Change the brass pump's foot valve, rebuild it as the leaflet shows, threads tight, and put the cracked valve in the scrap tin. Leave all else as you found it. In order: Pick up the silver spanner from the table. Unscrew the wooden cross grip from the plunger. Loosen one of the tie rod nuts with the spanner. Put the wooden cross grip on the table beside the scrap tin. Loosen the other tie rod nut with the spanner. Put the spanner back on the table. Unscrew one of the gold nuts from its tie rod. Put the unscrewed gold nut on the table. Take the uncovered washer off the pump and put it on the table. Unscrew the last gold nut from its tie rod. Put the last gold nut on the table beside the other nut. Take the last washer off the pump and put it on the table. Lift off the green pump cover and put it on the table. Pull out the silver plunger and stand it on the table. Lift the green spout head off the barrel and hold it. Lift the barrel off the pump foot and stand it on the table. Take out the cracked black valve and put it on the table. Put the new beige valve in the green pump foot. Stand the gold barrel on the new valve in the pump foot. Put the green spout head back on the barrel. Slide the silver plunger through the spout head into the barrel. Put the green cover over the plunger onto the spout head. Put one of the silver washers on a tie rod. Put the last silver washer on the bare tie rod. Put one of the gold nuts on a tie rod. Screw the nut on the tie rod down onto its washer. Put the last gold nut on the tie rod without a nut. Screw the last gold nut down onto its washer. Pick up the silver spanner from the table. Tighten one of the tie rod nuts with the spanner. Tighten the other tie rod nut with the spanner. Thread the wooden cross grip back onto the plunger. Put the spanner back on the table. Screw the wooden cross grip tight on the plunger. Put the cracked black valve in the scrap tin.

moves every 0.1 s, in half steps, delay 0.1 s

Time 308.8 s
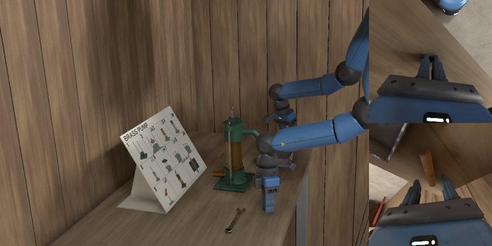C516 R609667744529594519444500583051e651586685 L558681597500600500515500401012e626593567

hold
hold
L502488499
L500474500
L500464504500496500500
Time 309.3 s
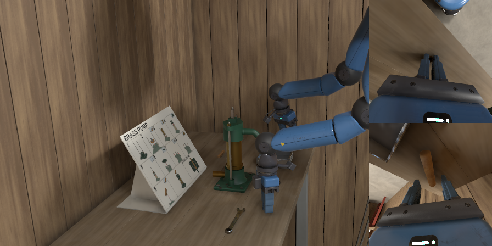C516 R609667744529594519444500583051e651586685 L558680597500600500515500401012e626593567

L500458511500492500500
L498446527500480500500
L495434543500466500500
L493426557500456500500
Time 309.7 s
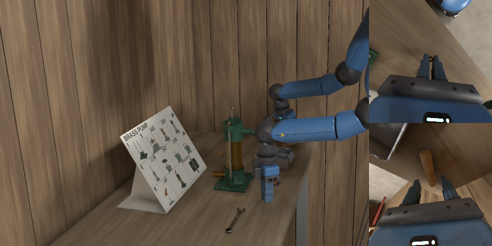C516 R609667744529594519444500583051e651586685 L557671600500600501523501403012e628593567

L492424566502448499500
L491422570503444501500
L494422571503444501500
L492422572504444499500
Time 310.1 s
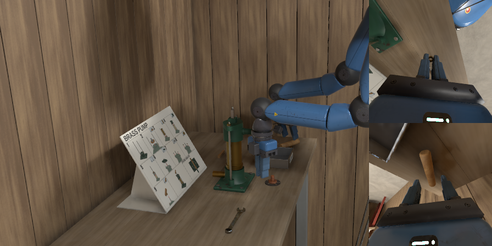C516 R609667744529594519444500583051e651586685 L556656612499600501553501415012e624592571

L492424572504444499500
L492424572502444499500
L492424572502444499500
L490424573504444499500
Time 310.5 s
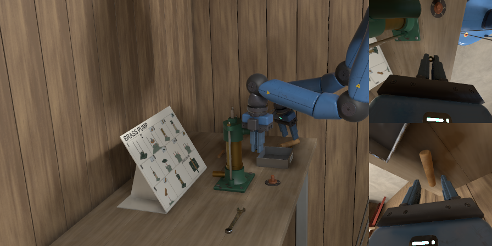C516 R609667744529594519444500583051e651586685 L554637629498600502586503449012e617590579

L491426575504442499500
L491432579502442499500
L486438583502442499500
L478448586501440497500
